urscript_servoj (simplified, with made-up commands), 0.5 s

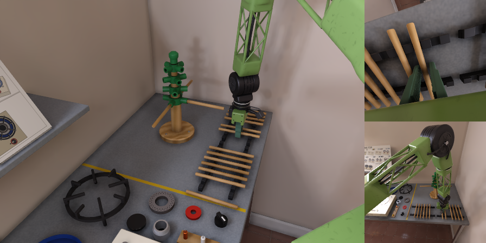R joints 11 63 111 -1 7 128, 780 -136 5, 0 0 -100, -67 74 0, 21. Torso joints 871. Base. Camera 24 465 688, 76 -35 -54, -43 -90 -3
servoj([0.1861, 1.0919, 1.9345, -0.0227, 0.1172, 2.2377])
rq_move(205)
set_torso([0.871])
set_base([0.000, 0.000, 0.0000])

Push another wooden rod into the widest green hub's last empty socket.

servoj([0.1873, 1.0935, 1.9379, 0.0031, 0.1035, 2.2109])
rq_move(255)
set_base([0.000, 0.000, 0.0003])
